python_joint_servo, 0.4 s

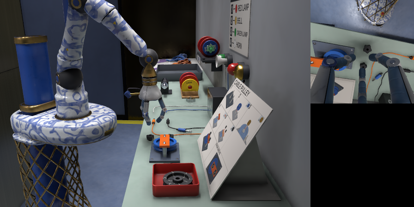R joints 22 21 41 125 -22 41 -66, 413 89 946, 1 0 -100, -17 99 0, 38, tips 0 -27 146, 23 13 146, -24 14 146. Torso joints 554. Base. Camera 1038 -883 1345, -51 82 -27, 85 52 -3
arm.servo_j([0.376, 0.366, 0.716, 2.175, -0.377, 0.712, -1.148])
arm.gripper.move(0.038)
arm.move_thumb(0.000, -0.027, 0.146)
arm.move_index(0.023, 0.013, 0.146)
arm.move_middle(-0.024, 0.014, 0.146)
torso.move(0.554)
base.move(0.000, 0.000, 0.000)

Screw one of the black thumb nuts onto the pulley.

arm.servo_j([0.306, 0.450, 0.680, 2.240, -0.502, 0.602, -1.172])
arm.gripper.move(0.039)
arm.move_index(0.024, 0.014, 0.147)
arm.move_middle(-0.023, 0.014, 0.146)
